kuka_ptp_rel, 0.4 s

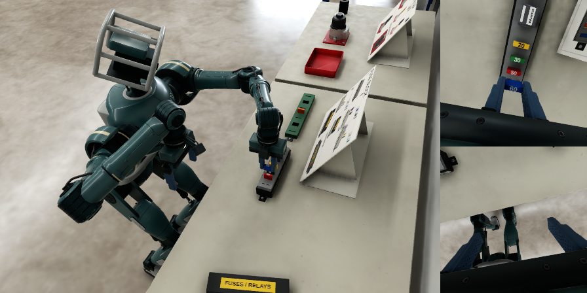R joints 131 55 -90 114 -53 110 -115, 327 -227 244, 0 0 -100, 0 -100 0, 110. L joints 100 6 -83 68 96 -101 -27, 508 -9 115, 0 0 -100, 100 1 0, 28. Torso joints 256. Base. Camera 786 -802 1012, -36 63 -69, 90 42 -8

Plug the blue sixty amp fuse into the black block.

R: PTP_REL {A1 -0.21, A2 0.27, A3 -0.09, A4 0.45, A5 -0.21, A6 -0.29, A7 0.02}
L: PTP_REL {A1 -2.10, A2 -2.47, A3 -1.75, A4 -1.16, A5 -1.29, A6 2.75, A7 0.86}
L: GRIP(0.0)
SET_torso({t1 2.6})
